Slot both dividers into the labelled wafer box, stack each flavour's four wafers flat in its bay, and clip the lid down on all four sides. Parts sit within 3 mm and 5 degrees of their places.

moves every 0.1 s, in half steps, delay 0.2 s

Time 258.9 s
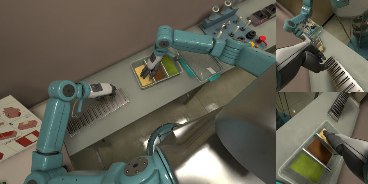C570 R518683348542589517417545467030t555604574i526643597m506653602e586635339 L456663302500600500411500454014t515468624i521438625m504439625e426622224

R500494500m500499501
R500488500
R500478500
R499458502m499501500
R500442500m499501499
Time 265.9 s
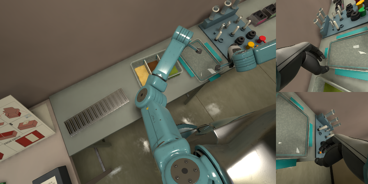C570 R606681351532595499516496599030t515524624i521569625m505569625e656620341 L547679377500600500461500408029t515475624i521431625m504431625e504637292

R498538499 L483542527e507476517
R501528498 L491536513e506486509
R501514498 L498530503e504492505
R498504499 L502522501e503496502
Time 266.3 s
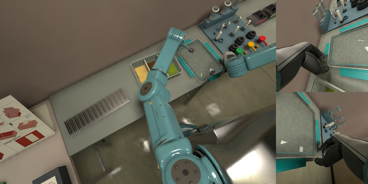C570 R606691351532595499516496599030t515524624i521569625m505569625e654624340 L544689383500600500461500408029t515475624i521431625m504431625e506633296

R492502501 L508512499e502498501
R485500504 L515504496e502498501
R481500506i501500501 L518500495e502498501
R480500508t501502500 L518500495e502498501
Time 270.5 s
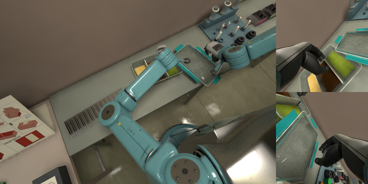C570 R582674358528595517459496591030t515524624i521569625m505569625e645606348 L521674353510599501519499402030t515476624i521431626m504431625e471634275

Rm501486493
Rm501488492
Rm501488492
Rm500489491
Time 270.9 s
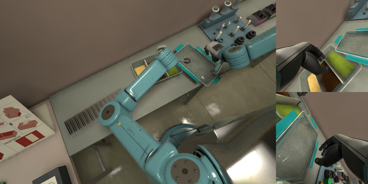C570 R582674358528595517459496591022t515524624i521569625m505552619e645606348 L521674353510599501519499402030t515476624i521431626m504431625e471634275

Rm500490490
Rm502490490
Rm500491489
Rm500492489
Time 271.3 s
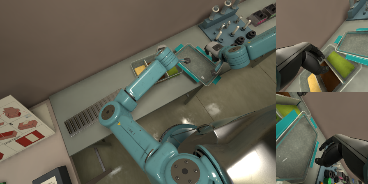C570 R582674357528595517459496591014t515524624i521569625m505538607e645606348 L521674353510599501519499402030t515476624i521431626m504431625e471634275

Rm499493489
Rm500495490
R503500500499500502500m500498492 L503498502500502500500
R508502499499502504500m500499494 L508496506499504502500
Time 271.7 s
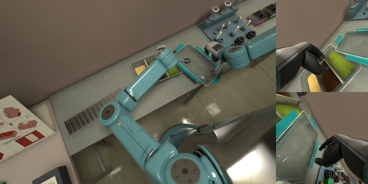C570 R582674357528595517459496591010t515524624i521569625m505528593e645606348 L521674353510599501519499402030t515476624i521431626m504431625e471634275

R517506497496506509500m500500495 L514494512496508502500
R526510494493510517500m500501495 L518494515493510503500
R536512491490512525500m500501495 L523494519492512504500
R541516490488512528500m500501496 L527492521494516505500
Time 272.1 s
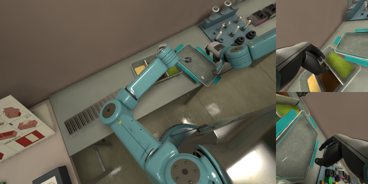C570 R584674357523596514462496592009t515524624i521569625m505527585e651607346 L523673355509600498514497401030t515476624i521431626m504431625e473633278

R546516491488514528500m500502496 L528492522494518505500
R546516491489516529500m500502496 L529494525491518506500
R544520489489516529500m500502496 L529498525491516506500
R545526488488514531500m500502496 L526500523492514504500
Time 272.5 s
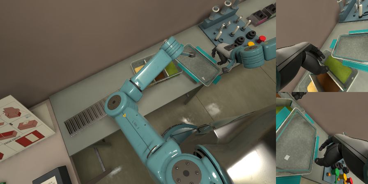C570 R592678354504600504472497596010t515524624i521569625m505529579e668608339 L529672359505600492503492400030t515476624i521431626m504431625e479630285

R542530488488514528500m500502496 L522502518495512504500
R541534490490512525500m500502496 L518504515495512504500
R532532493492510519500m500502496 L515504513496510502500
R522524493494506513500m500502496 L510502510497506500500
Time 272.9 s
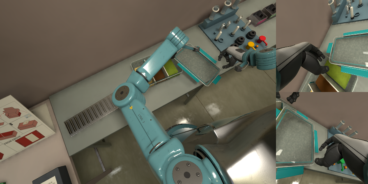C570 R600683352483599497483500599011t515524624i521569625m505531574e682609328 L534672363500599486493486401030t515476624i521431626m504431625e485628291

R511514495497504508500m500503496 L507502505
Rm500503497
R502502501m500503497
Rm500503497
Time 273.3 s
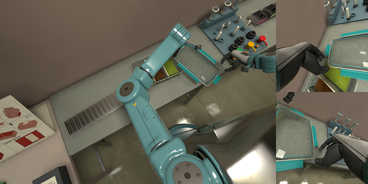C570 R604688350474597494487503599013t515524624i521569625m505534569e686609325 L536672365499599484489484402030t515476624i521431626m504431625e487627292

Rm500503497
R497502500m500503497 L498502499
R496506499 L498510499
R496514499e490502510 L496516499499502502500
R494518498 L496520499
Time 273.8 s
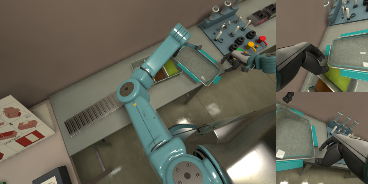C570 R604688351475597494487503599015t515524624i521569625m505539564e685610325 L536673365499599484489484402030t515476624i521431626m504431625e487627292

R493518500 L496520499
R494516498 L496520499
R494512498 L498514499
R490506500499502502500 L506508499
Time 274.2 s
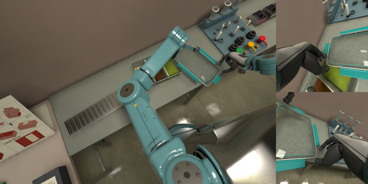C570 R603692351475597494487502599016t515524624i521569625m505540564e683611327 L535677365498599484489484402030t515476624i521431626m504431625e487629291

R487502501 L512504501
R487500501500500500500 L513504502
R487500501t502503500 L512504501
R484498501t503504500 L513504499
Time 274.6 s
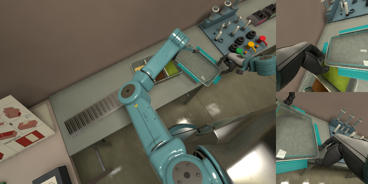C570 R601692350474596494488503599018t513522624i521569625m505540564e681612328 L536678365498599484489484402030t515476624i521430626m504431625e489630292

R484498501t504504500 L514502498i500501500
Lt502499501
hold
Rt506505500 Li501503499
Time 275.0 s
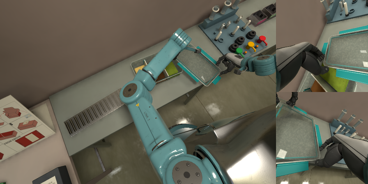C570 R599692350475597494488503599020t511520625i520569625m505540564e680613329 L537679365498599484490484402032t513477624i520429626m504431625e490630292

Lt503498500
R494498501 L507502497
R502500501 L500500497i502504500
R504502501 L495500497t504498499
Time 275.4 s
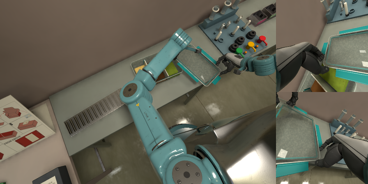C570 R599692350475597494488503599020t512519625i520569625m505540564e680613329 L537679365498599484490484402032t514477625i520429625m504431625e490630292

R504504501 L497500498
R499504502498500499500 L501502498
R493502503 L507504500i500504499
R492502501 L510504500t500497500
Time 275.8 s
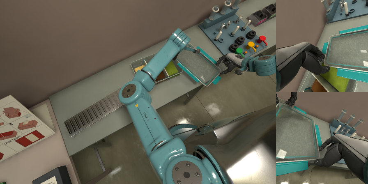C570 R600692350474596494487503599020t514520625i521569625m505540564e681612328 L536679365498599484489484402031t517477624i522430626m504431625e489630291

L508502499
hold
R500500500500500500500 L500500500500500500500
Lt501496499
Li500504499
hold
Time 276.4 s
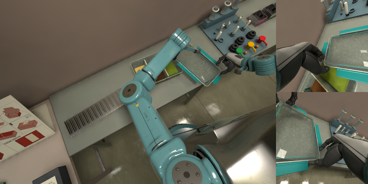C570 R600692350475597494488503599019t514520625i521569625m505540564e681613329 L537679365498599484490484402030t516476624i521431625m504431625e489630292

hold
R492502501502500501500 L508502499500502497500
R487502501503502502500 L516504499
R483500500503502502500 L518506498500502497500i500504500
R483500500t505506500 L521506498t501496500
R483498500 L520506497
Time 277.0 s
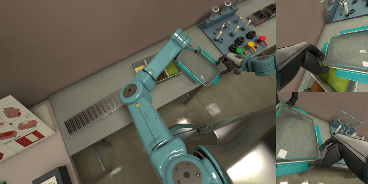C570 R599692350475597495489502599021t511519625i520569625m505540564e680613329 L537679365498599485489484402031t514476624i521430625m504432625e490630292

Lt503495500i501506499m501498501
Rt508508499 Lt504495500
Lt505495500
Li502507499
R486494502501498506500 L515502493498502496500t506495499m500498501
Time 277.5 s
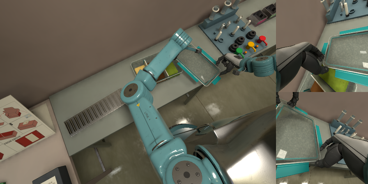C570 R599692350475597496489502599022t511517625i520569625m505540564e679614329 L538679365498599485490485402031t512476625i520429626m505432625e490630292

R488488504500496507500 L512498494499502494500t507495499m500497501
R485476507500496510500 L509492494501500491500
R483462510501494513500 L505486493504500488500i502508498m499500500
R482454512502492511500 L499488492505498482500t507495499
R480452515504492505500 L496492492507496480500i502509498
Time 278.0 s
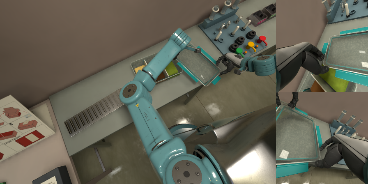C570 R598690351472596495488502599023t511517625i520569625m505540564e682612328 L537677365501599486491486401032t513476624i520429626m505429626e488630291

R475452514507494497500 L494494491508496479500
R474452513507494493500 L496494492508496479500t507494499
R475456512507494490500 L497496493507496480500
R476462510507494490500e476486524 L503496495505498482500
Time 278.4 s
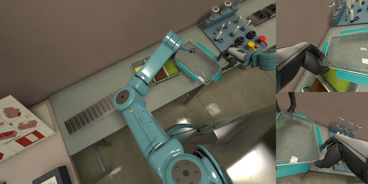C570 R597682353472596496484499599023t511517625i520569625m505540564e682609329 L533675365514599492494492400032t514477624i521430625m504430626e481633285

R478472507505496493500e478490521 L508498496505500486500t507493499
R482480505504498498500e484492516 L511498495504500491500
R486488502503498500500e489498509
L518500495i500509499
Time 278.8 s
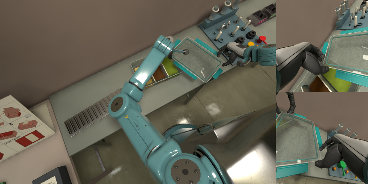C570 R595676355480598499481498598023t511517625i520569625m505540564e679606332 L531675365523597496497497400032t514477624i522430625m504430626e478635281

Lt508493499
Li500509498
Lt508492499
R484494501500496503500 L515498493500502497500
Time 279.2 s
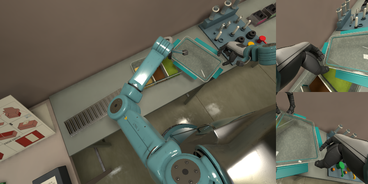C570 R595675355481598499481497598023t511517625i520569625m505540564e679606332 L530675365523597497497497400032t515477624i521430626m504430626e478635281

R480494503500494503500 L510498490500498497500i501509498
R473494508500490503500 L503500482500494497500
R468494511500484503500 L494500477501488496500
R461494514500480503500 L487498469501484496500t508491498
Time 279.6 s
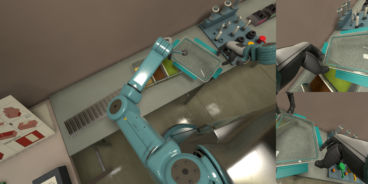C570 R593675356481598498478497597023t511517625i520569625m505540564e678606333 L529675363523597497501497400032t514477625i521430626m504430626e477636279

R454494514500476503500 L482498463500482497500
R447494516500472503500 L479498461498478496500
R443496519500472503500 L477500459499476494500t509491498i501510497
R441494517500470503500 L477500460501476496500
